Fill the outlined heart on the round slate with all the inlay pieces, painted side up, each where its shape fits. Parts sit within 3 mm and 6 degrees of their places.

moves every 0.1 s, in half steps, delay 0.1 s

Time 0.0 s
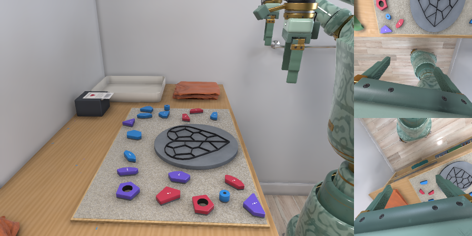C524 R582537497500600500473500404110e619489558 L568543407500600500527500596110e586503339

hold
B501501501
B504502504
L500500500 B508504507
B512507511
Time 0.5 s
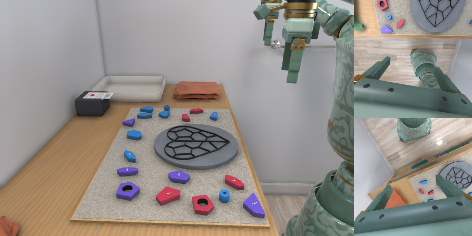C524 R581537496500600500473500404110e618489557 L567543406500600500526500597110e586503338

B516509514
R501498497 B519511517
B522512519
B524514521
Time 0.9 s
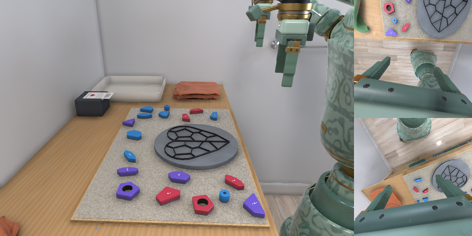C524 R571537490500600500477500403110e607489553 L561543399500600500522500598110e583503333

B525514523
B525515524
B526515524
L502498499 B525515522
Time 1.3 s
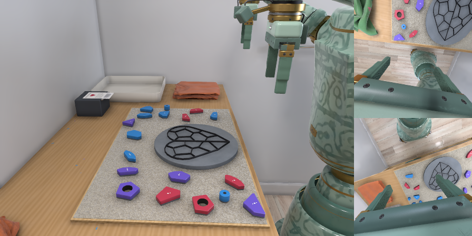C524 R557537479500600500484500401110e588489546 L552543389500600500515500599110e579503324

B524514521
B523513520
B520511518
B517509516
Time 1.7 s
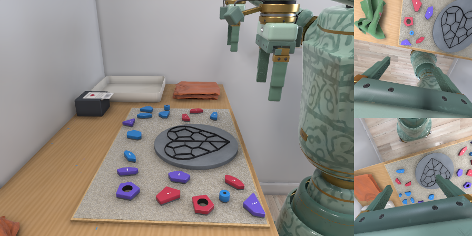C524 R544537469500600500490500400110e571489537 L545543378500600500509500600110e576503316

B513507512
B510505509
B505503505
hold
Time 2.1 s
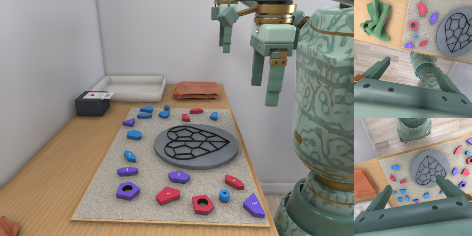C524 R537537464500600500493500400110e561489532 L542543373500600500506500600110e574503311

hold
hold
hold
hold
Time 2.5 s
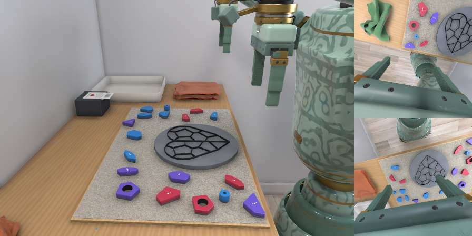C524 R537537464500600500494500400110e560489531 L542543373500600500506500600110e574503310

hold
hold
R497508503500516500500 L502506499500498500500
R494520506500532500460 L501514497500494500460
R489532510500552500460 L501524497500488500460
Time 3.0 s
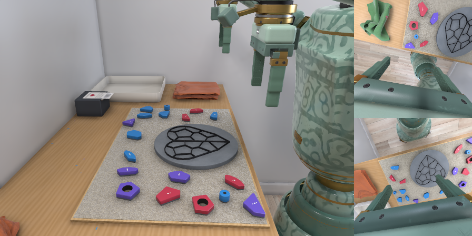C524 R537537464500600500489500401110e560489531 L542543373500600500505500600110e574504310

R486540515500568500460 L501530497500486500460
R483544517500578500473 L501534496500486500490
R481546518500582500500 L501536496500484500500
R481548518500584500500 L502536495500484500500
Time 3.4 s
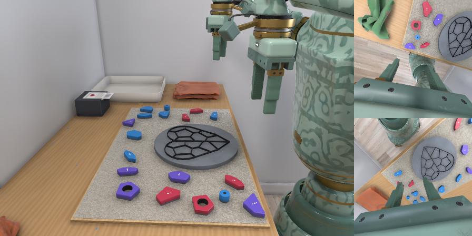C524 R534545467500600500447500415043e558494534 L542549372500600500496500600067e574507309

R483548517501582502500 L502534495500484500500
R483546517501582502500 L501534496500484500500
R483544517500584500500 L501534496500484500500
R483546517500584500500 L501536496500482500500
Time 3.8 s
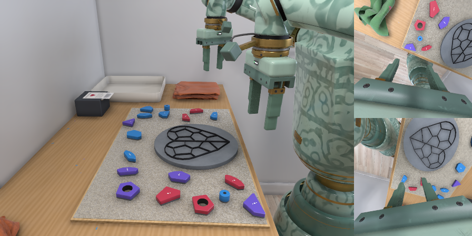C524 R530556470500600501408500460043e557501537 L542557371500600500484500599067e575510307

R483546517500582500500 L502534495500484500500
R483544519501582502500 L502534495500484500500
R481544519501584502500 L502534495500484500500
R481544518501584502500 L501534496500484500500
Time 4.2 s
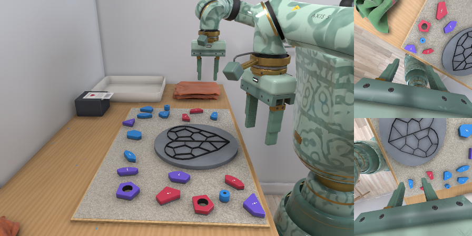C524 R526565474500600501402500520043e556509539 L542564370501600500473500596067e575514306

R483544517498584501500 L501532496500484500500
R483544517498584501500 L501532496501484502500
R483542517500582500500 L503532497501484502500
R483542517500582500500 L502532495500484500500
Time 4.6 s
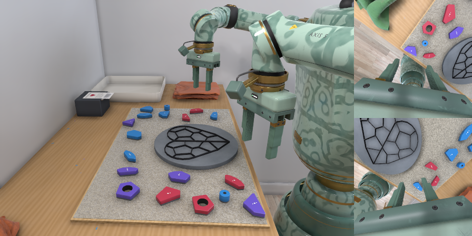C524 R523575478500600500431500573043e555517542 L542572369501600500461500592067e576517305

R483542517501584502500 L502532495500484500500
R483542517501584502500 L501530496500484500500
R483540517500582500500 L502530495500484500500
R483540517500582500500 L501530496500484500500
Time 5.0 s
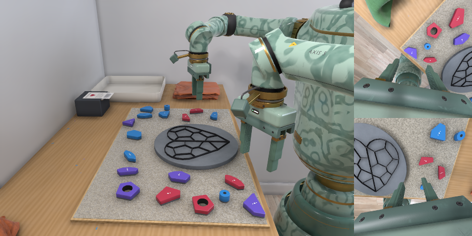C524 R519584481500600500485500599043e555525543 L542579368500600500451500587067e577520305

R483540517500584500500 L501530496500482500500
R483538517500584500500 L501528496500484500500
R483536517500582500500 L502528495500484500500
R483536517500582500500 L502526495498484501500
